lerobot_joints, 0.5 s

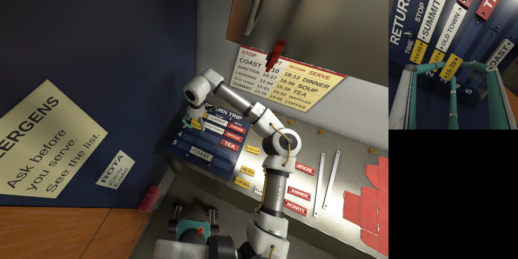R joints 116 16 -90 72 -78 99 78, 612 35 65, -1 -1 -100, -93 37 0, 40, tips 0 -29 199, 21 13 199, -22 13 199. Torso joints 202. Base. Camera 216 3 820, 45 5 -89, 10 -99 0
{"j1.pos": 115.8, "j2.pos": 15.5, "j3.pos": -89.9, "j4.pos": 71.6, "j5.pos": -78.2, "j6.pos": 98.7, "j7.pos": 78.3, "grip.pos": 23, "thumb_x.pos": 0.0, "thumb_y.pos": -29.1, "thumb_z.pos": 199.4, "index_x.pos": 21.5, "index_y.pos": 13.4, "index_z.pos": 198.7, "middle_x.pos": -21.5, "middle_y.pos": 13.1, "middle_z.pos": 198.5, "t1.pos": 201.5, "forward.pos": 0.0, "left.pos": 0.0, "turn_left.pos": 0.0}

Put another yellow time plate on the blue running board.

{"j1.pos": 113.9, "j2.pos": 13.7, "j3.pos": -90.3, "j4.pos": 71.7, "j5.pos": -79.2, "j6.pos": 96.4, "j7.pos": 78.8, "grip.pos": 15, "thumb_x.pos": 0.0, "thumb_y.pos": -19.6, "thumb_z.pos": 197.4, "index_x.pos": 19.2, "index_y.pos": 6.5, "index_z.pos": 197.6, "middle_x.pos": -19.2, "middle_y.pos": 6.3, "middle_z.pos": 197.4, "t1.pos": 201.5, "forward.pos": -0.1, "left.pos": 0.0, "turn_left.pos": 0.0}
